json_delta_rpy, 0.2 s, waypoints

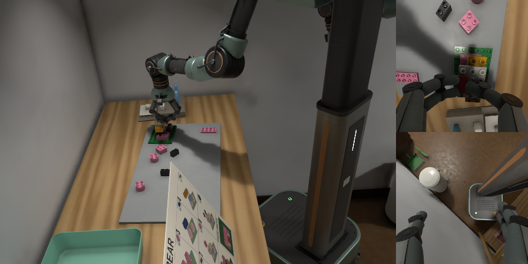R 44 -257 204, -34 -5 -94, -7 100 -3, 126, tips 0 -75 146, 12 74 147, -12 74 147. L 414 383 85, -2 -1 -100, 75 66 -2, 9, tips 0 14 130, 12 -12 131, -12 -12 131. Base. Camera -647 1112 839, 65 -54 -54, -67 -74 -7

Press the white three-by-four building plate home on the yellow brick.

{"right": {"position": {"x": 0.0, "y": 0.1, "z": 0.1}}, "left": {"position": {"x": 0.2, "y": 0.9, "z": -6.3}, "rotation": {"roll": -0.1, "pitch": 0.1, "yaw": 0.1}, "grip": 0.00, "thumb": {"thumb_x": 0.0, "thumb_y": -16.8, "thumb_z": -12.0}, "index": {"index_x": 0.0, "index_y": 13.2, "index_z": -7.9}, "middle": {"middle_x": 0.0, "middle_y": 14.2, "middle_z": -8.0}}}
